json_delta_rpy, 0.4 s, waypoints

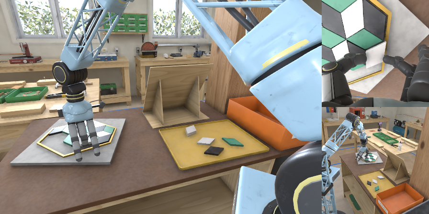R 741 -176 927, 0 1 -100, -84 54 0, 38, tips 0 -33 158, 30 111 167, 0 29 160, -30 111 168. Base. Camera 197 210 1329, 41 -82 -39, -89 -45 1

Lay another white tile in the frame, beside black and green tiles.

{"arm": {"position": {"x": 3.6, "y": 1.3, "z": -0.4}, "rotation": {"roll": -0.3, "pitch": -0.3, "yaw": 0.9}, "grip": 0.15, "thumb": {"thumb_x": 0.0, "thumb_y": 2.1, "thumb_z": -1.1}, "index": {"index_x": 0.0, "index_y": 0.5, "index_z": -0.1}, "middle": {"middle_x": 0.0, "middle_y": -4.1, "middle_z": -1.6}, "ring": {"ring_x": 0.0, "ring_y": -0.3, "ring_z": 0.2}}}
